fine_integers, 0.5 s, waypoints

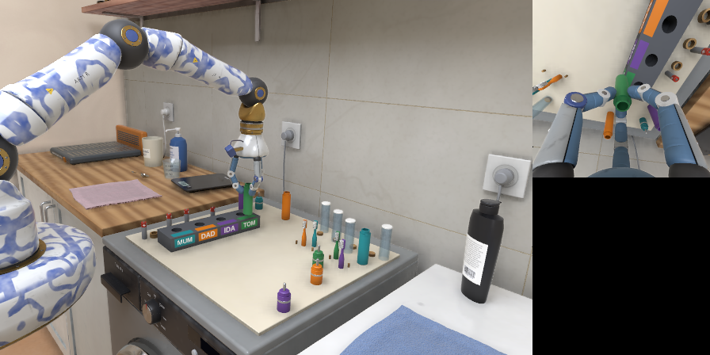R 640 20 132, -2 1 -100, 25 97 0, 18, tips 0 -16 146, 16 9 146, -14 8 146. Base. Camera -28 -754 441, 66 70 -26, 73 -68 3
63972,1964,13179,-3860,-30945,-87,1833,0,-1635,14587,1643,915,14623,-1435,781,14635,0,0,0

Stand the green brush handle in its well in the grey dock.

65497,6551,12179,-3855,-30853,-181,352,0,-680,14158,238,128,13931,-35,181,13935,34,-34,5
